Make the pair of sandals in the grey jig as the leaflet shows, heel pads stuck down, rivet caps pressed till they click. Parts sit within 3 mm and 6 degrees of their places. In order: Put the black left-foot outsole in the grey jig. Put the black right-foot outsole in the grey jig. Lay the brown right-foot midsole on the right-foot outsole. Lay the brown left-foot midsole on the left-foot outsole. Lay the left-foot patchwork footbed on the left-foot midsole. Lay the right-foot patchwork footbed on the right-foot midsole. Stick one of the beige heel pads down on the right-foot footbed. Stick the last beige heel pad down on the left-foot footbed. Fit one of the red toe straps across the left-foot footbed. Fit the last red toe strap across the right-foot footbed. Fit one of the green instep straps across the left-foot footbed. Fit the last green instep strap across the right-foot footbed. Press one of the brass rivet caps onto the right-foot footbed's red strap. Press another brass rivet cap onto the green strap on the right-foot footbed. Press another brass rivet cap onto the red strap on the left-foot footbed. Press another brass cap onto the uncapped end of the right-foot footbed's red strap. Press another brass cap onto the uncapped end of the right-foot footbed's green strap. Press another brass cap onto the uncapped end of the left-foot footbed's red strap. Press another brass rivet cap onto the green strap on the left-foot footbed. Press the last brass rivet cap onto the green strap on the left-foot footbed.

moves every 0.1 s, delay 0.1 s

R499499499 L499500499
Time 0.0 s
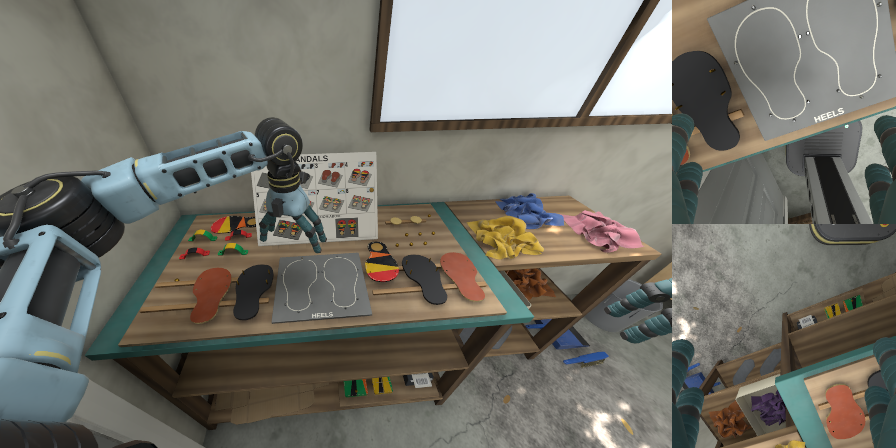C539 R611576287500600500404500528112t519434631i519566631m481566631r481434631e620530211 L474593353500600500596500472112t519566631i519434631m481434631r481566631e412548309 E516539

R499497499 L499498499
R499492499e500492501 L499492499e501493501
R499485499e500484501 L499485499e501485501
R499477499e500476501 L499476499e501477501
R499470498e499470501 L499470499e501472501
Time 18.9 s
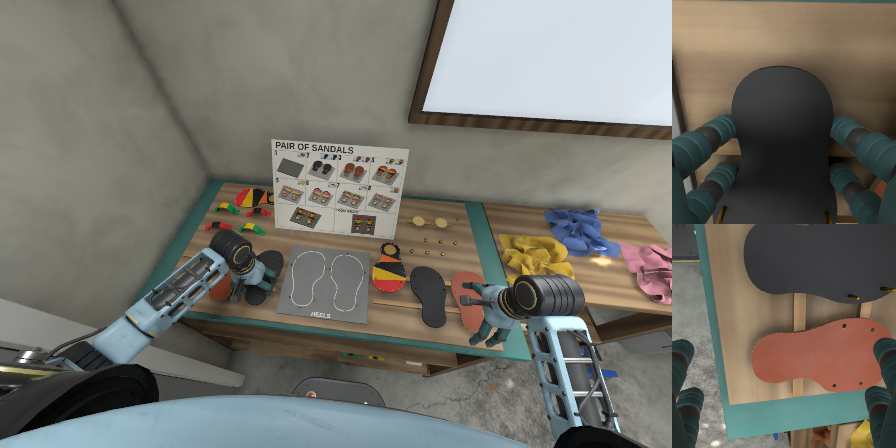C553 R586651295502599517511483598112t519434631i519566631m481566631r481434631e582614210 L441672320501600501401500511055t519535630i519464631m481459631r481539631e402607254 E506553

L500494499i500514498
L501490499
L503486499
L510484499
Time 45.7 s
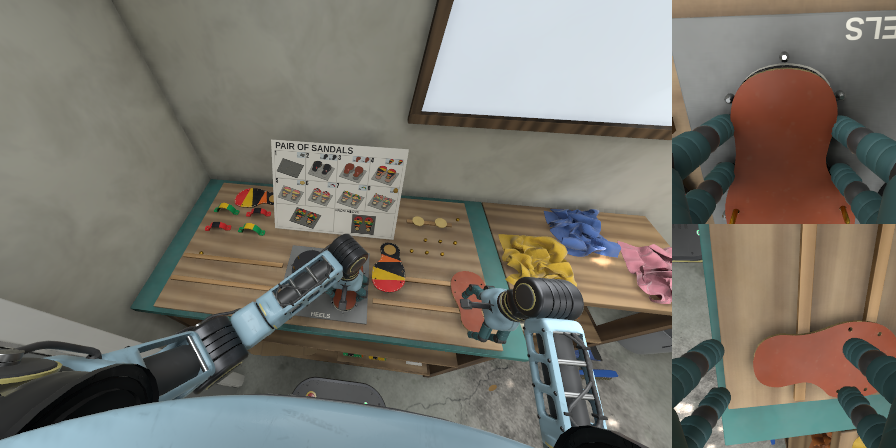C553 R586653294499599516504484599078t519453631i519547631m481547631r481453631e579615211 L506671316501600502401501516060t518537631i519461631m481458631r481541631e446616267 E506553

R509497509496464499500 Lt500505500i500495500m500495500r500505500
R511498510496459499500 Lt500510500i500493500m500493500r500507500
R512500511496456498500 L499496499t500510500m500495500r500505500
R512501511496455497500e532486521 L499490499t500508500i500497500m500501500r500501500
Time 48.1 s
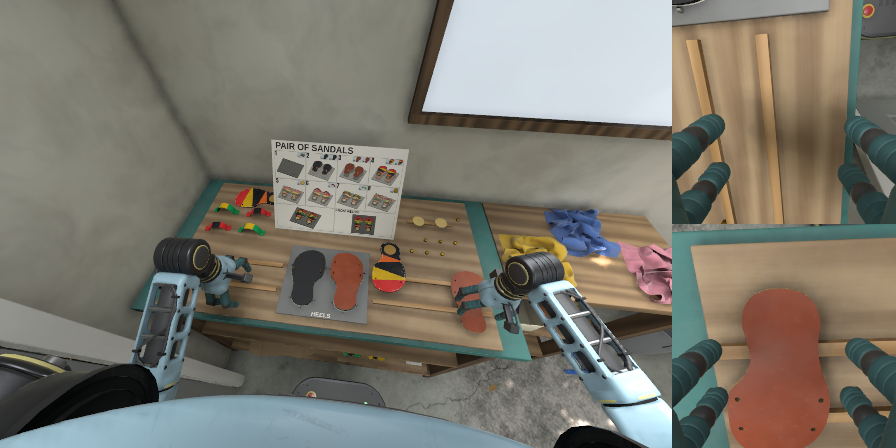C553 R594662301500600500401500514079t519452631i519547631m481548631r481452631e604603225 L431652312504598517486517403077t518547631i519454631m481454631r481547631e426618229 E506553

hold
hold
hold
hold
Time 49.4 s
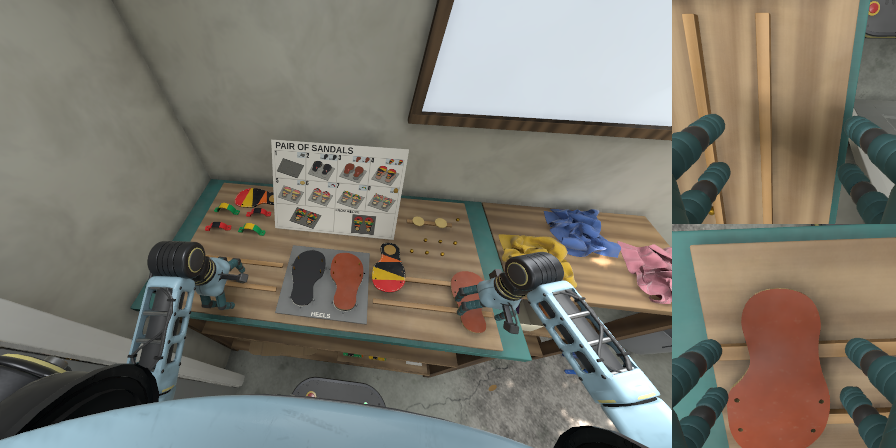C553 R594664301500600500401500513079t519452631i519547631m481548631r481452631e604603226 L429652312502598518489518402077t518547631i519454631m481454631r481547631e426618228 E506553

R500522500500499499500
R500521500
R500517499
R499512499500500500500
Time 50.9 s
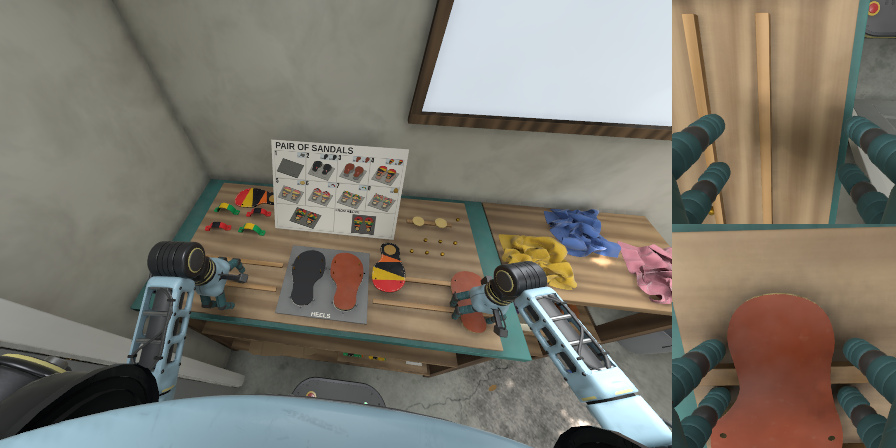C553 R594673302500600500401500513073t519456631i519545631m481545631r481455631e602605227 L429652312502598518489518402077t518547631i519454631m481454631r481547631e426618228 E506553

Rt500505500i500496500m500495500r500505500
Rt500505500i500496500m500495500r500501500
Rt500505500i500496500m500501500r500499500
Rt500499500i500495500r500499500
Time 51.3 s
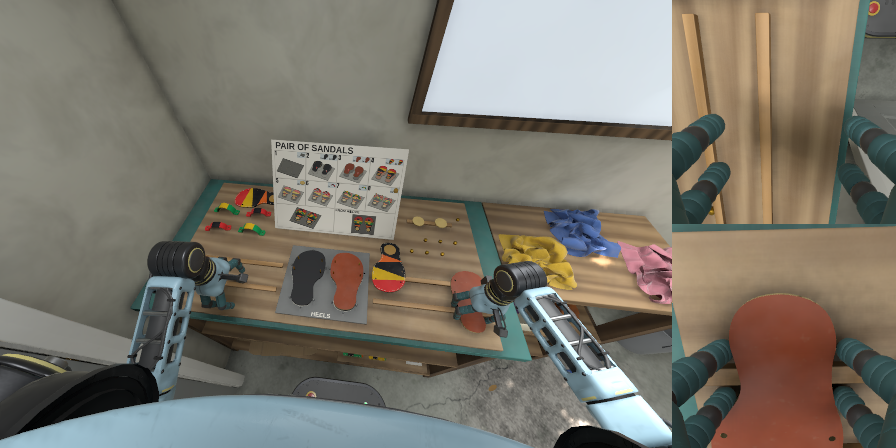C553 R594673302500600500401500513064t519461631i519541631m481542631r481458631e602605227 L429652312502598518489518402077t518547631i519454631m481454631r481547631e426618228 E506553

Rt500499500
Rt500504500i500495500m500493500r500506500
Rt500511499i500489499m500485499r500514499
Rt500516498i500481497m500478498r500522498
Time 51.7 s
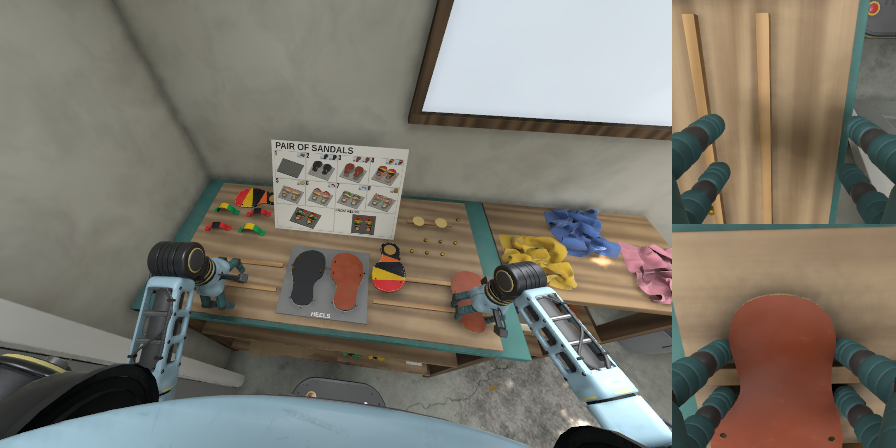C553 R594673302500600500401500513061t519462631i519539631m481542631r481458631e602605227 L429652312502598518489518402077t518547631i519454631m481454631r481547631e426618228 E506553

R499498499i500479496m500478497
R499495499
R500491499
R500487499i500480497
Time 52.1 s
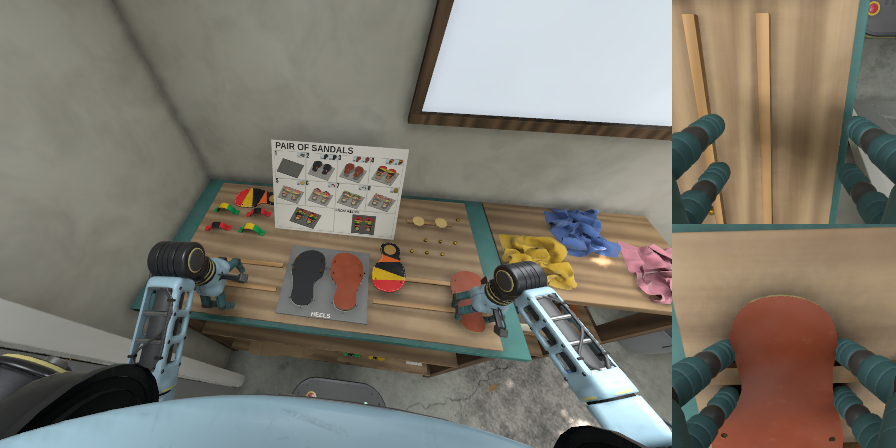C553 R594672302500600500401500513058t518463631i519538631m481541631r481460631e602605226 L429652311502598518489518402077t518547631i519454631m481454631r481547631e426618228 E506553

R500481499
R499474499e504497498
R497464497e505495497
R494453495
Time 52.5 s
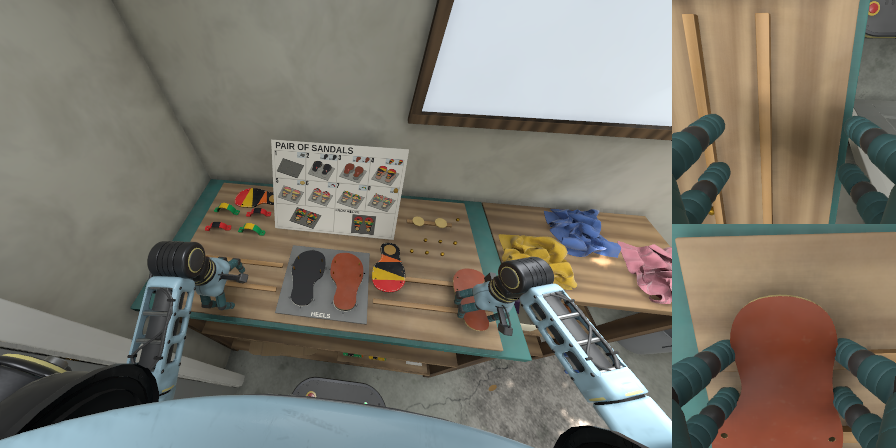C553 R594666302500600500401500513058t518463631i519538631m481541631r481460631e603604226 L429652311502598518489518402077t518547631i519454631m481454631r481547631e426618228 E506553

R488453490
R480462483
R477477479
R479490481
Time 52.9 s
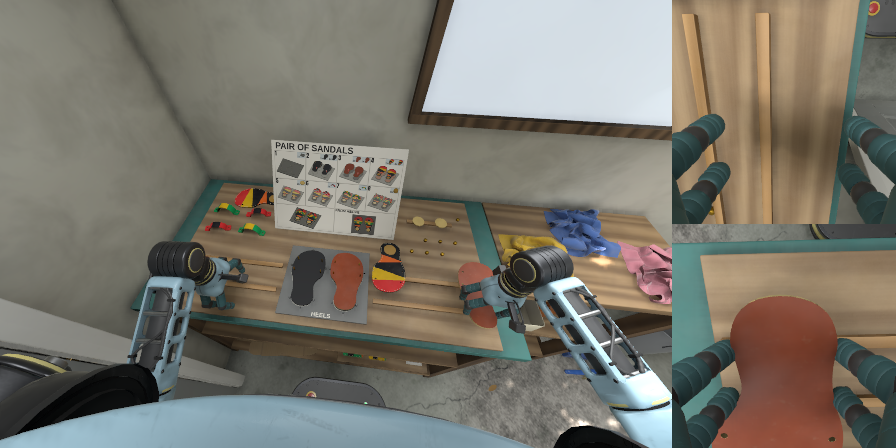C553 R590653298501600500401501513058t518463631i519538631m481541631r481460631e605602223 L429652311502598518489518402077t518547631i519454631m481454631r481547631e426618228 E506553

R485497486
R491500492
hold
hold
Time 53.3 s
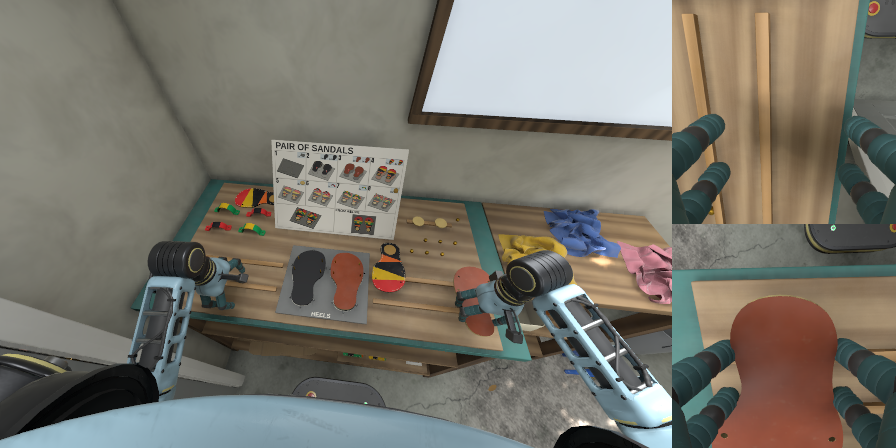C553 R586652294501600500401501513058t518463631i519538631m481541631r481460631e605602221 L429652312502598518489518402077t518547631i519454631m481454631r481547631e426618228 E506553

hold
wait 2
B500499503
B499497511
B498494522
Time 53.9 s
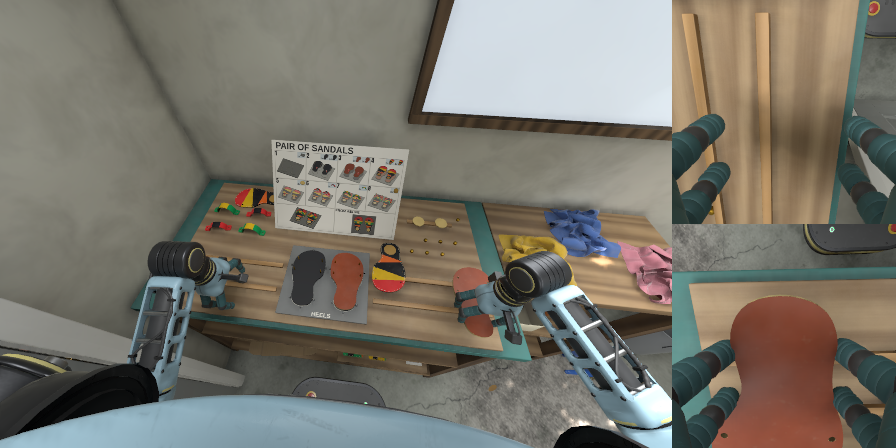C553 R586652294500600500401500513058t518463631i519538631m481541631r481460631e605602221 L429652312502598518489518402077t518547631i519454631m481454631r481547631e427618228 E506553

B497491533
B496488544
B495486554
B494483562
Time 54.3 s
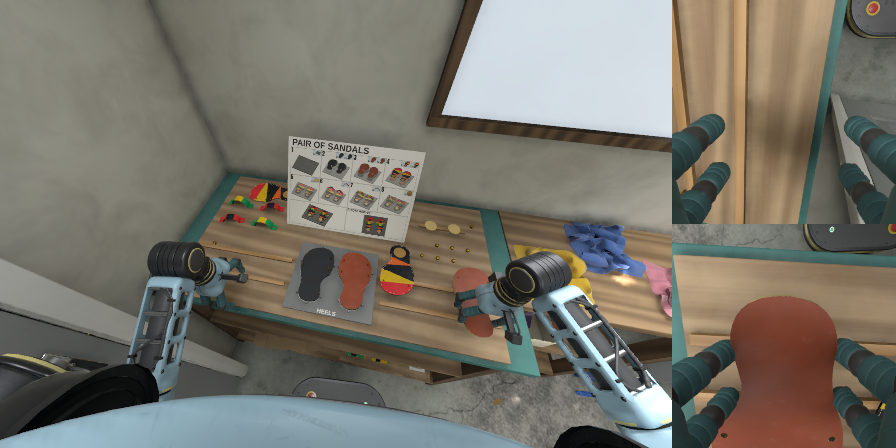C553 R586652294500600500401500513058t518463631i519538631m481541631r481460631e606602222 L429652311502598518489518402077t518547631i519454631m481454631r481547631e427618226 E506553

B494481568
B494480573
B494480576
B494479577
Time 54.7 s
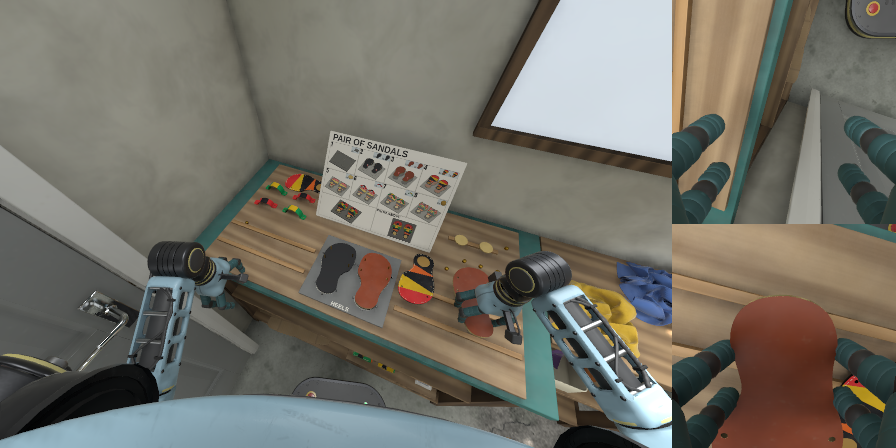C553 R586652294500600500401500513058t518463631i519538631m481541631r481460631e606602223 L429652312502598518489518402077t518547631i519454631m481454631r481547631e427618225 E506553

B494479577
B494479574
B494481570
B495483564
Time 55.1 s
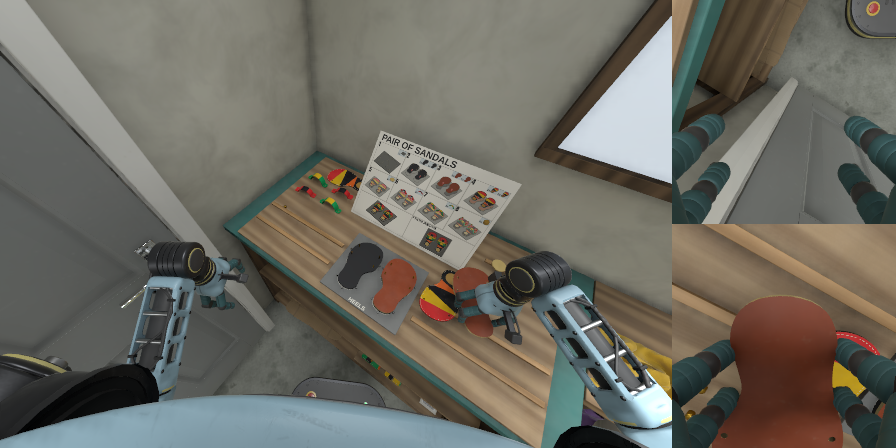C553 R586652294500600500401500513058t518463631i519538631m481541631r481460631e606602223 L429652312502598518489518402077t518547631i519454631m481454631r481547631e427618226 E506553

B495485557
B496487548
B497489538
B498492527
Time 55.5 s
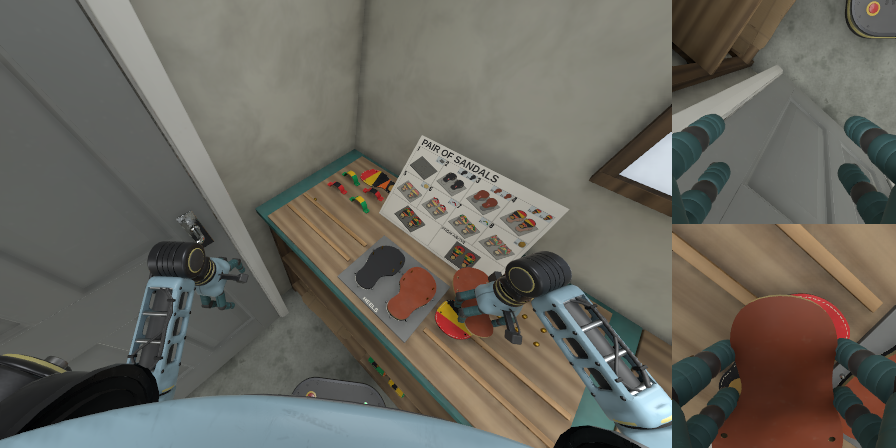C553 R586652294500600500401500513058t518463631i519538631m481541631r481460631e605602222 L429652312502598518489518402077t518547631i519454631m481454631r481547631e427618227 E506553

B498496516
hold
hold
hold
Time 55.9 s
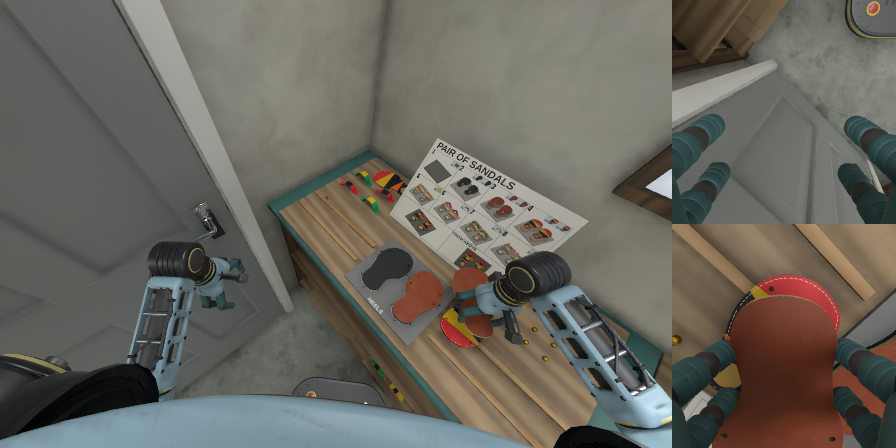C553 R585652294500600500401500513058t518463631i519538631m481541631r481460631e605602221 L429652312502598518489518402077t518547631i519454631m481454631r481547631e426618228 E506553

hold
hold
R500497499
R499494499
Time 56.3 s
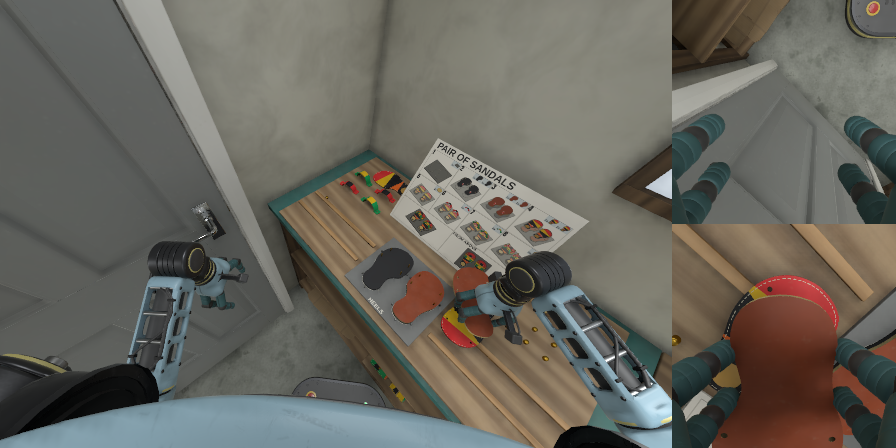C553 R586652294500600500401500513058t518463631i519538631m481541631r481460631e605602220 L429652312502598518489518402077t518547631i519454631m481454631r481547631e426618228 E506553

R497491501500501500500
R493490503500502500500
R487491508500505500500
R480493512500507500500
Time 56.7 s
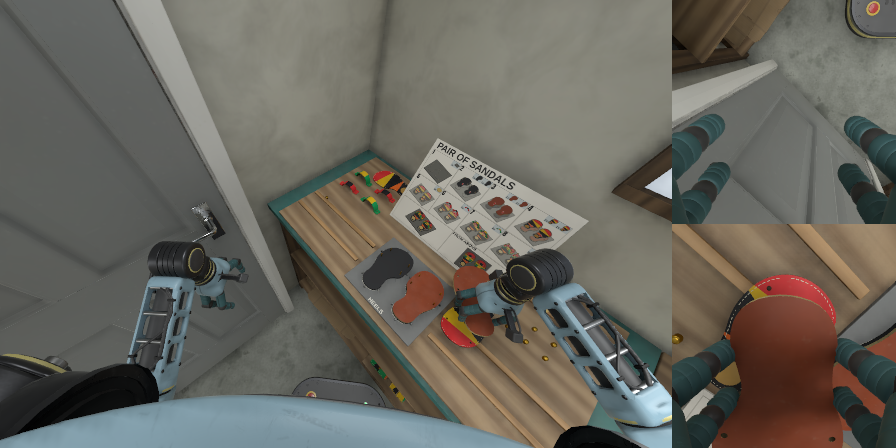C553 R584649295500600500401500514058t518463631i519538631m481541631r481460631e605602222 L429652312502598518489518402077t518547631i519454631m481454631r481547631e426618228 E506553

R470495519500511500500
R460497525500515500500e480517535
R451497531501518500500e475517543
R445498535501521500500e467517547
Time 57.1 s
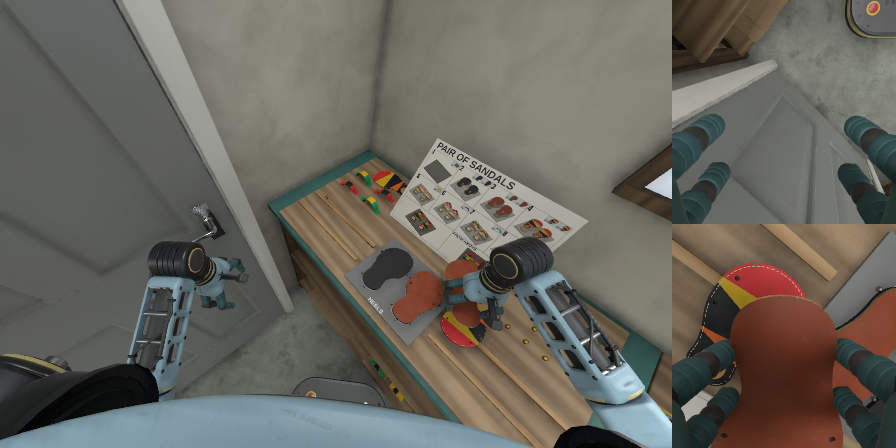C553 R575648301500600499404501527058t518463631i519538631m481541631r481460631e599607233 L429652312502598518489518402077t518547631i519454631m481454631r481547631e426618228 E506553

R441498538501522501500
R439499539501522501500
R438501539501523501500
R439505538501523500500
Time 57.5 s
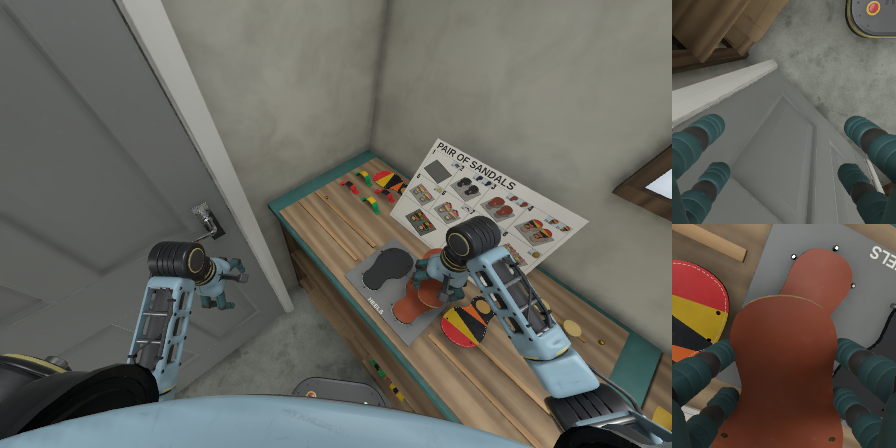C553 R557648313500600499413501549058t518463631i519538631m481541631r481460631e585612248 L429652311502598518489518402077t518547631i519454631m481454631r481547631e426618228 E506553

R441512538501522500500
R444520535501521500500
R454529528501517500500
R466535520502513500500
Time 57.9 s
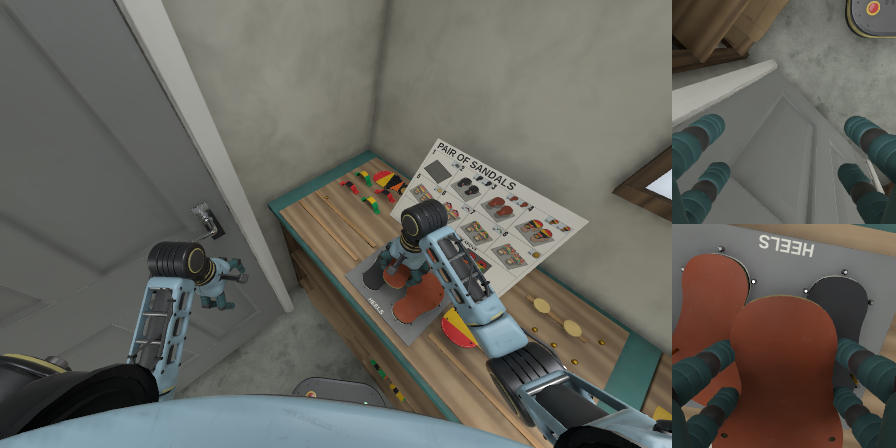C553 R539653325500600499427501569058t518463631i519538631m481541631r481460631e570612259 L429652311502598518489518402077t518547631i519454631m481454631r481547631e427618227 E506553

R480534512
R490528505
R497518501
hold
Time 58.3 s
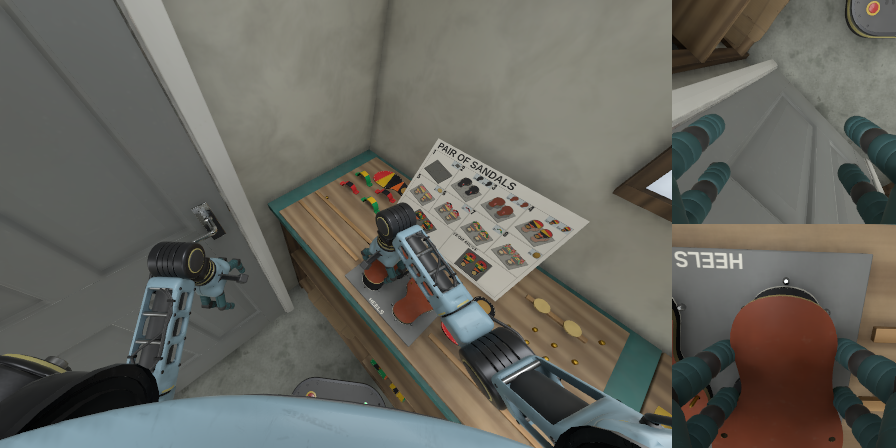C553 R532662330501600499434501575058t518463631i519538631m481541631r481460631e565612261 L429652311502598518489518402077t518547631i519454631m481454631r481547631e427618227 E506553

hold
hold
hold
hold
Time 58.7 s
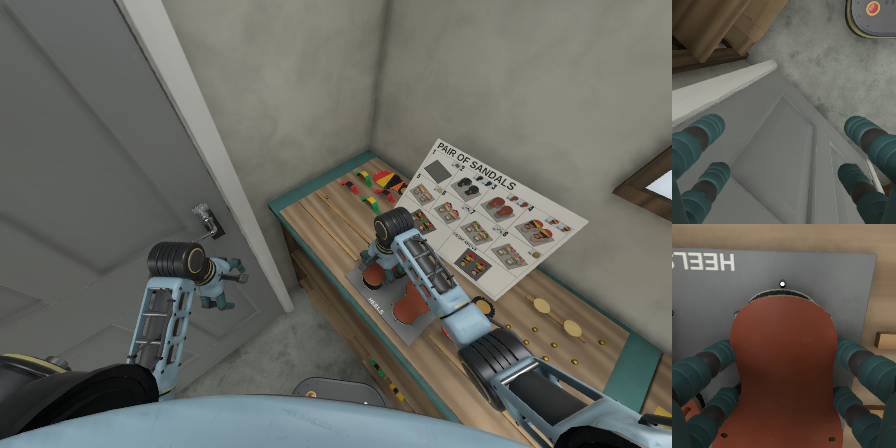C553 R532664330500600500434500575058t518463631i519538631m481541631r481460631e565612261 L429652311502598518489518402077t518547631i519454631m481454631r481547631e427618227 E506553

R502504498
R502508498500499499500
R502510498
R502511499
R501511499
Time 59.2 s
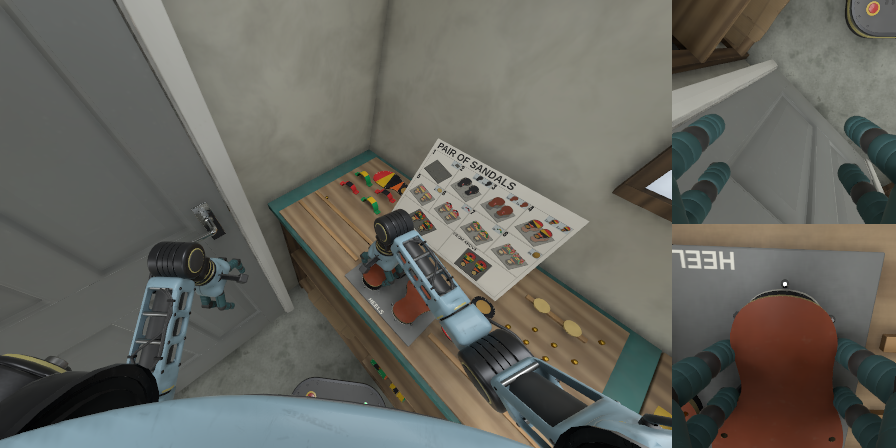C553 R532667330501600500433501574058t518463631i519538631m481541631r481460631e565613260 L429652311502598518489518402077t518547631i519454631m481454631r481547631e427618227 E506553

R501511499
R501510499
R500509499
R500506499
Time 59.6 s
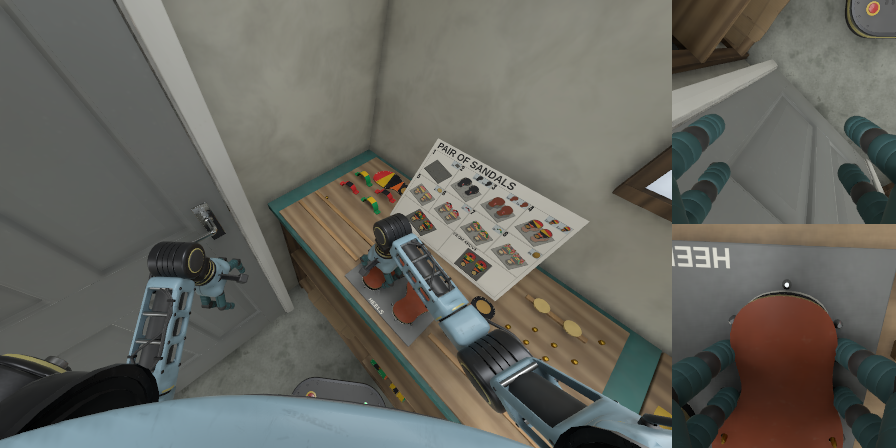C553 R532670330501600500433501574058t518463631i519538631m481541631r481460631e564613260 L429652311502598518489518402077t518547631i519454631m481454631r481547631e427618227 E506553

hold
R501502498
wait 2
Rt500507499i499490499m499489499r499510499
Rt500499500i500499500m500499500r500499500
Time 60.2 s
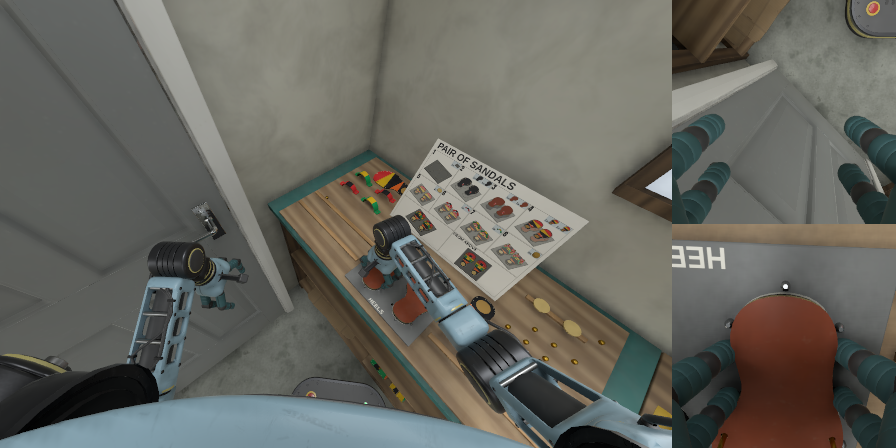C553 R532671330501600500433500574060t518463631i519539631m481542631r481460631e564613260 L429652311502598518489518402077t518547631i519454631m481454631r481547631e427618228 E506553

Rt500498500i500502500m500502500r500498500
Rt500496500i500504500m500504500r500496500
Rt500492500i500508500m500507500r500493500
Rt500491500i500508500
Rt500492500i500508500m500502500r500498500
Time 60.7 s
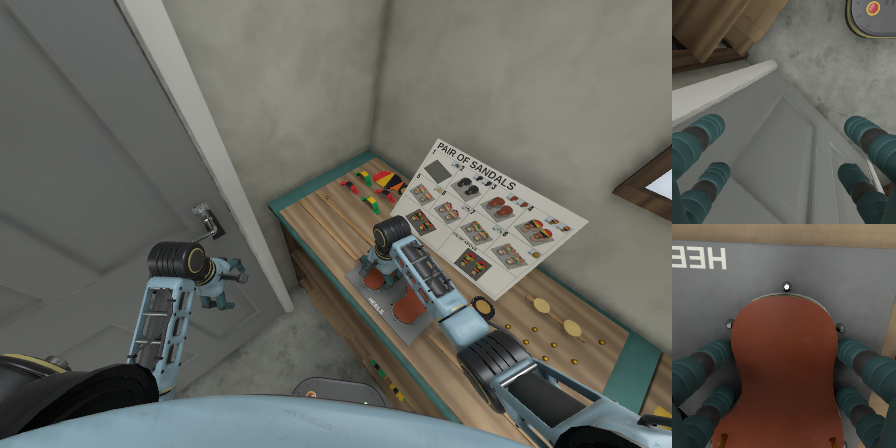C553 R532671330501600500433500574071t518455631i519543631m481547631r481454631e564613260 L429652311502598518489518402077t518547631i519454631m481454631r481547631e427618228 E506553

Rt500498500i500507500m500499500
R500498500i500506500
R500494499t500502500m500498500
R500485499i500502500
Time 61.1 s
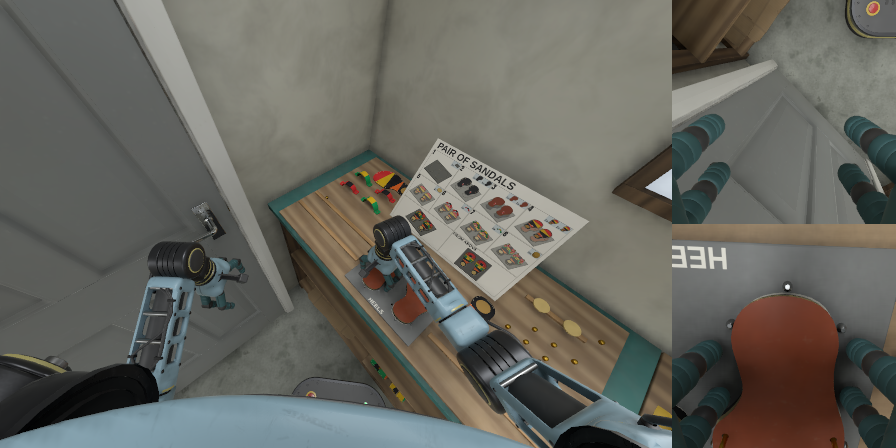C553 R532671330501600500433501574080t518453631i519549631m481547631r481454631e564613260 L429652311502598518489518402077t518547631i519454631m481454631r481547631e427618228 E506553

R501474499i500498500
R501464499i500497500
R501455499i500497500
R501456499
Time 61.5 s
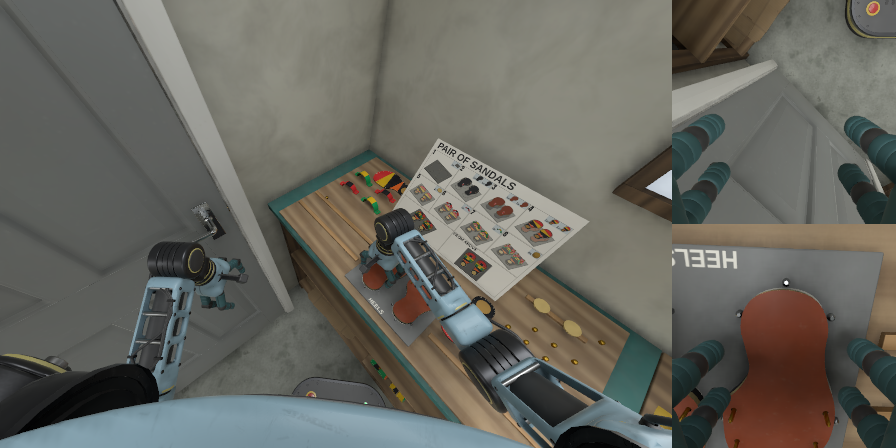C553 R532661330501600500433500574078t518454631i519548631m481546631r481454631e565612261 L429652311502598518489518402077t518547631i519454631m481454631r481547631e427618227 E506553

R501465499
R501477499i500499500
hold
hold
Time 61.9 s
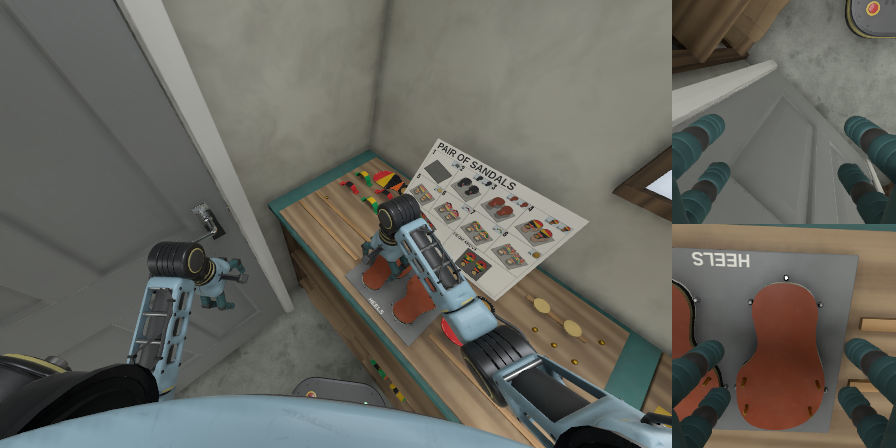C553 R532652330501600500433501574077t518454631i519547631m481546631r481454631e566612262 L429652311502598518489518402077t518547631i519454631m481454631r481547631e427618227 E506553

hold
hold
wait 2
R500499499e511495505
Re524489512
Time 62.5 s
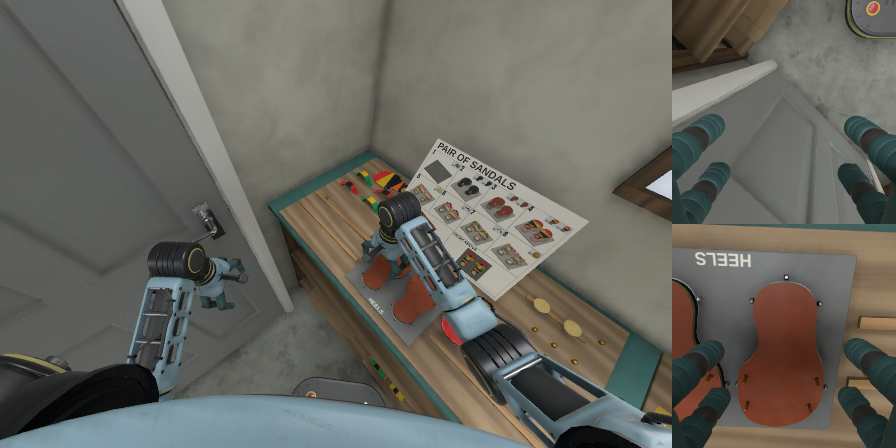C553 R532652330501600500433501574077t518454631i519547631m481546631r481454631e566611263 L429652311502598518489518402077t518547631i519454631m481454631r481547631e427618227 E506553

Re533483517
R501500499500499501500e536478519
Re532477518
R501500498500500501500
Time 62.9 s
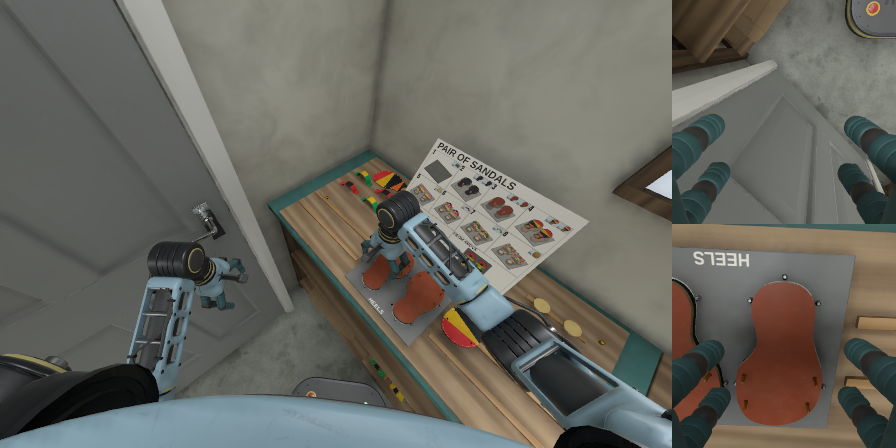C553 R532652330501600501432500574076t518454631i519547631m481546631r481454631e576605268 L429652311502598518489518402077t518547631i519454631m481454631r481547631e427618227 E506553

hold
hold
hold
hold
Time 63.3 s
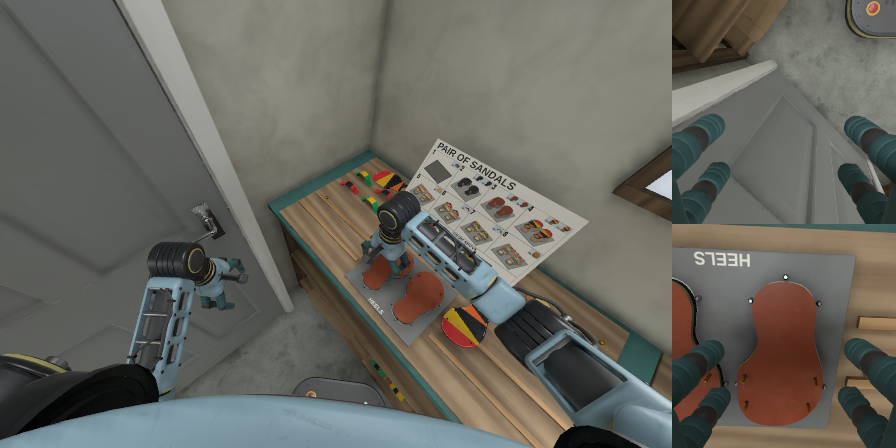C553 R532652330501600501433500574076t518454631i519547631m481546631r481454631e579603269 L429652311502598518489518402077t518547631i519454631m481454631r481547631e427618227 E506553

hold
R504498498500504500500t500495500i500505500m500505500r500495500
R507497496500510500500
R512497492500519499500i500504500
R517497488500528499500
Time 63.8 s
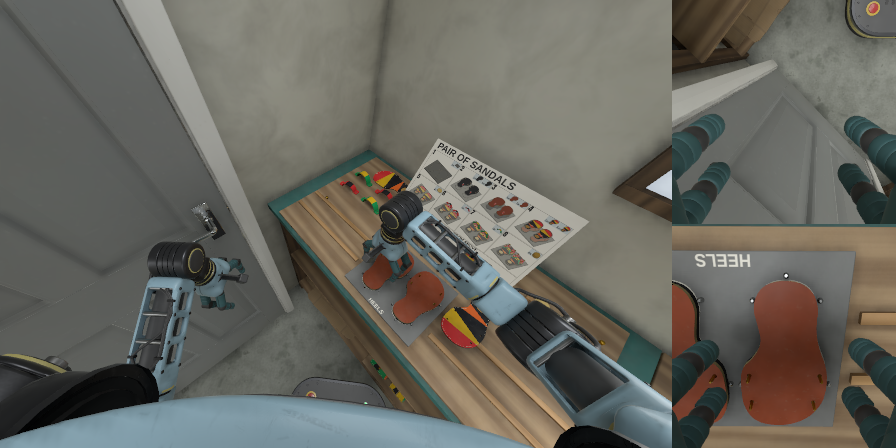C553 R534651329501600501440500580085t518449631i519550631m481550631r481450631e580604268 L429652311502598518489518402077t518547631i519454631m481454631r481547631e427618227 E506553

R522497485500535499500
R525498483500540499500
R526498482500543499500
R527499482500544499500
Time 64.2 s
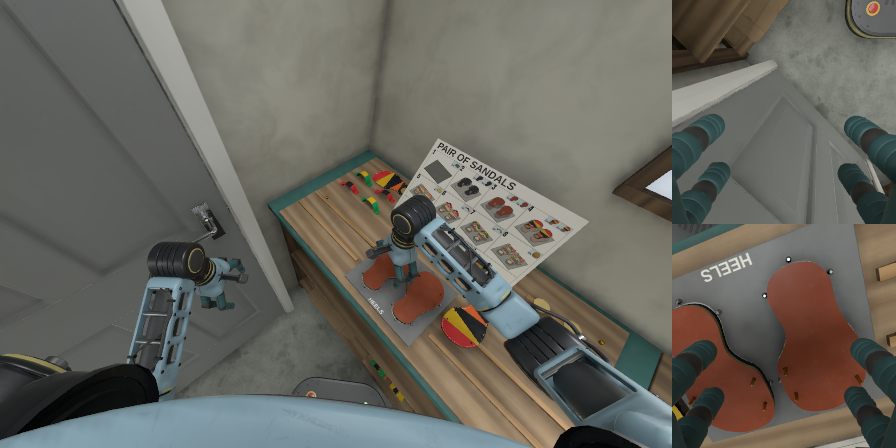C553 R541651324502600500477500597085t518449631i519551631m481551631r481449631e583607262 L429652311502598518489518402077t518547631i519454631m481454631r481547631e427618227 E506553

R527499481500545499500
R527499481499545499500
R527499481499545498500
R527500481499545498500e505507477
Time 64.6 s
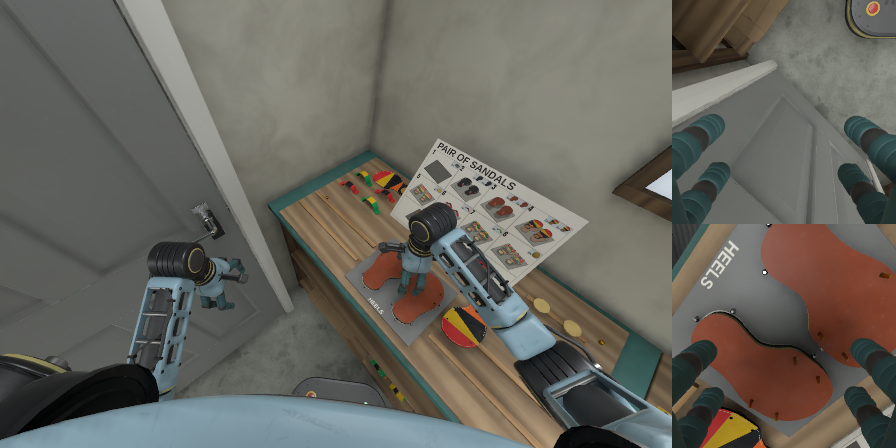C553 R549650319502600499526501597085t518449631i519551631m481551631r481449631e585610254 L429652311502598518489518402077t518547631i519454631m481454631r481547631e427618227 E506553

R527500481499545498500
R527500481499545499500
R527500482499545499500
R528500481499545499500
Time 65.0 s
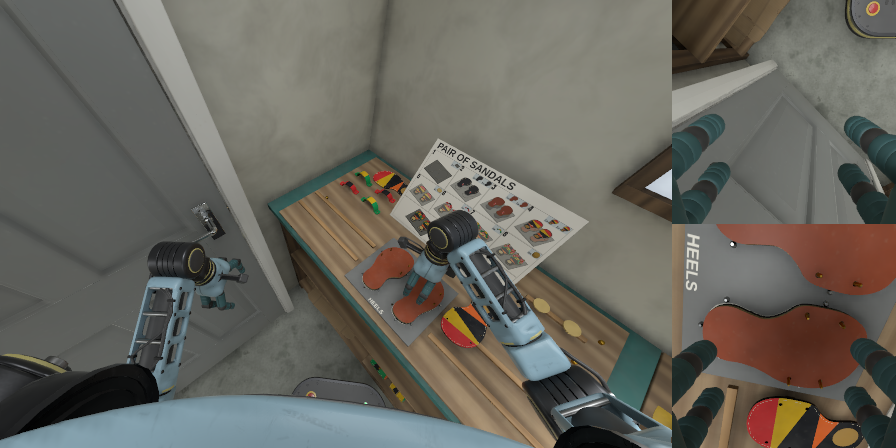C553 R558650313502600497569501572085t518449631i519551631m481551631r481449631e586613246 L429652311502598518489518402077t518547631i519454631m481454631r481547631e427618228 E506553

R527500481499545498500
R527501481499545498500
R527501481499545498500
R527501481499545499500
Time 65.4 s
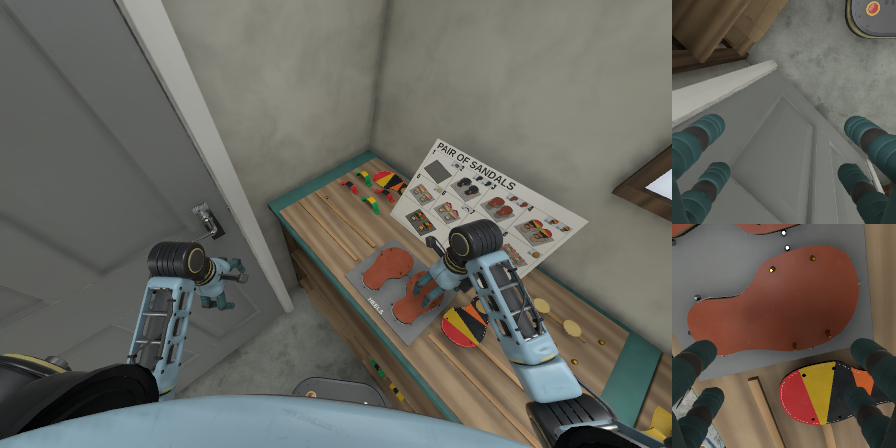C553 R567650308501600496595501530086t518449631i519551631m481551631r481449631e584615238 L429652311502598518489518402077t518547631i519454631m481454631r481547631e427618228 E506553

R527502481499545499500
R527503481498545499500
R527504481498545499500e488505481
R527505481498545499500e487505482
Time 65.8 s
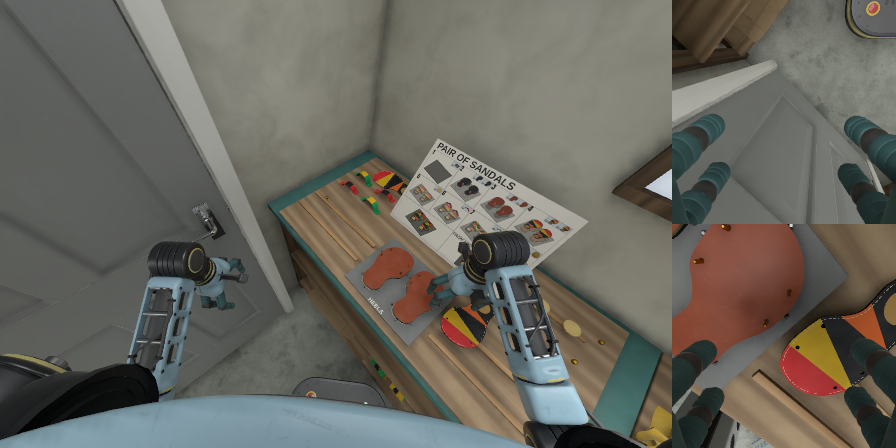C553 R575651302498600495598501481086t518449631i519551631m481551631r481449631e580617231 L429652311502598518489518402077t518547631i519454631m481454631r481547631e427618228 E506553

R527507481499545499500e486505482
R526509481499544499500
R524513482499541499500
R522516484499536499500
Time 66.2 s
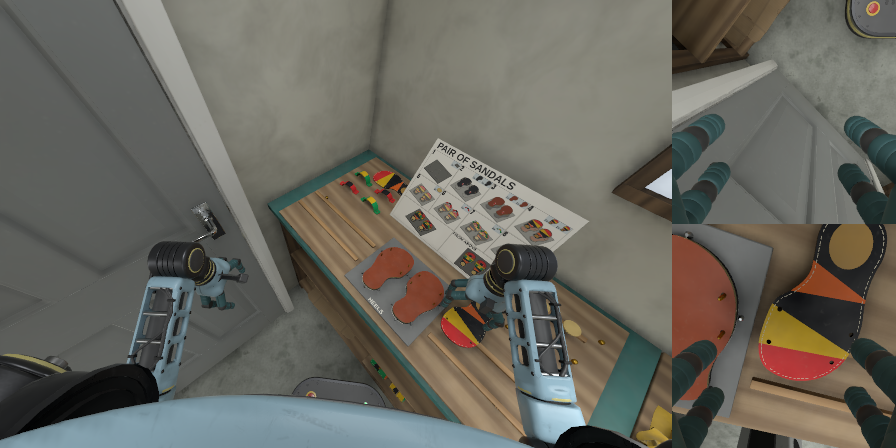C553 R583653297496600495581500441086t518449631i519551631m481551631r481449631e577618227 L429652312502598518489518402077t518547631i519454631m481454631r481547631e426618228 E506553

R515519488499526499500
R509518492499516499500
R504513496
hold
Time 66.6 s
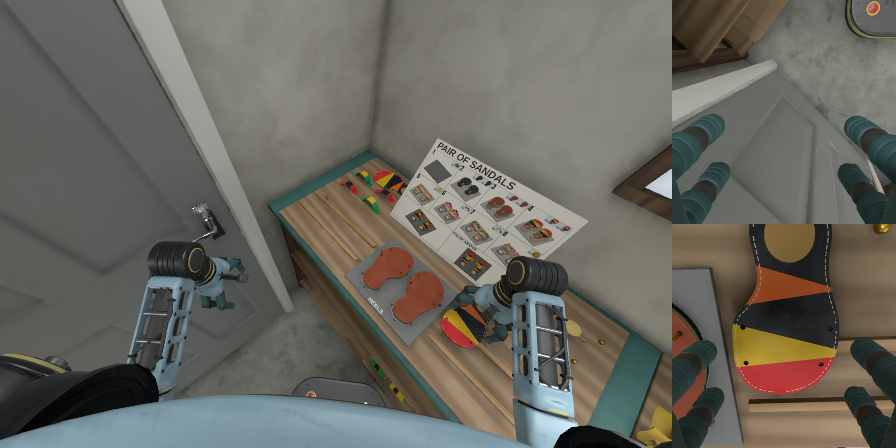C553 R588659294495600495561499420086t518449631i519551631m481551631r481449631e572619223 L429652312502598518489518402077t518547631i519454631m481454631r481547631e427618228 E506553

R500503499
R500501499501500500500
hold
hold
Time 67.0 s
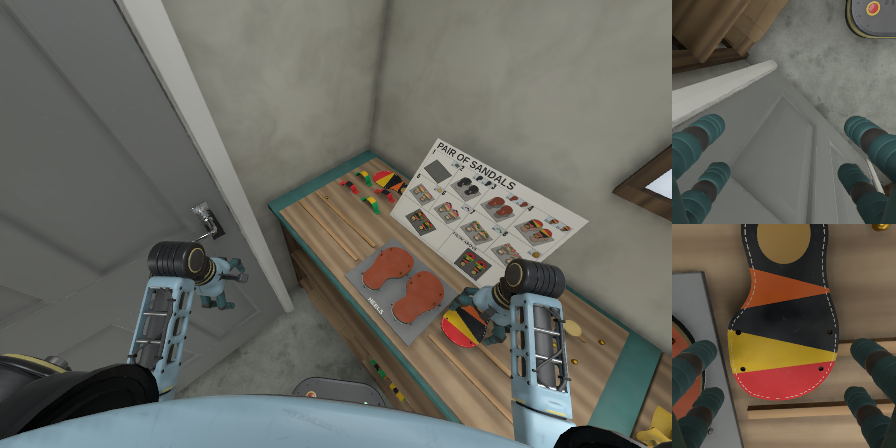C553 R588660294495600495560499420086t518449631i519551631m481551631r481449631e571619223 L429652312502598518489518402077t518547631i519454631m481454631r481547631e427618228 E506553

R500505499
R500511500
R500519500501500500500
R500524500
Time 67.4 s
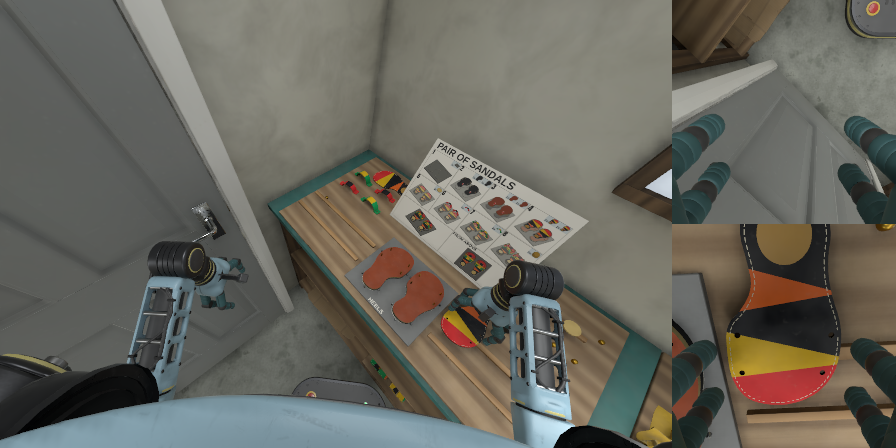C553 R588663294495600496560500420086t518449631i519551631m481551631r481449631e571619223 L429652312502598518489518402077t518547631i519454631m481454631r481547631e427618228 E506553

R500523500
R500519499
R500514499
R500510499
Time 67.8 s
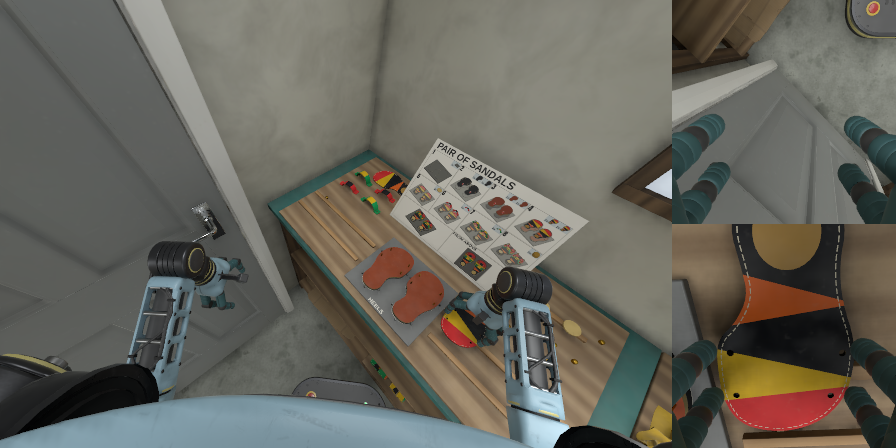C553 R588670294495600496560500420086t518449631i519551631m481551631r481449631e570619222 L429652312502598518489518402077t518547631i519454631m481454631r481547631e427618228 E506553

hold
hold
hold
R500502499
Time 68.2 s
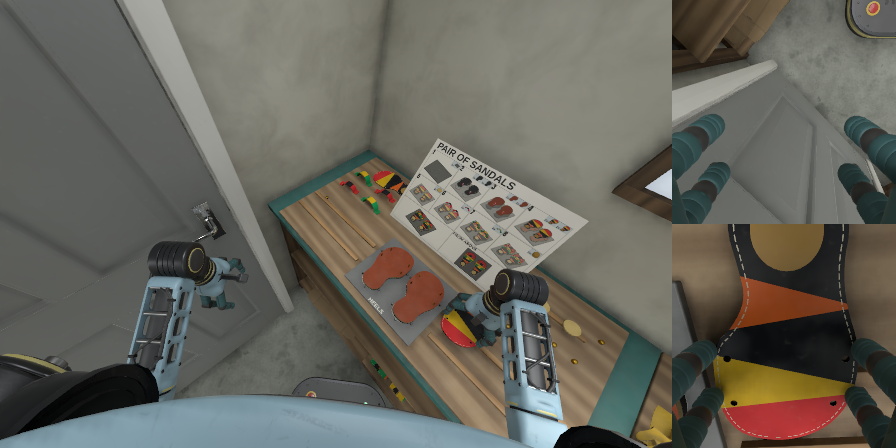C553 R588671294495600496560500420086t518449631i519551631m481551631r481449631e570619223 L429652312502598518489518402077t518547631i519454631m481454631r481547631e427618228 E506553

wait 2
Rt500505500i500494500m500494500r500505500
hold
Rt500505500r500505500
Rt500506500i500494500m500494500r500506500
Ri500493500m500494500r500506500
Rt500506500m500493500r500506500
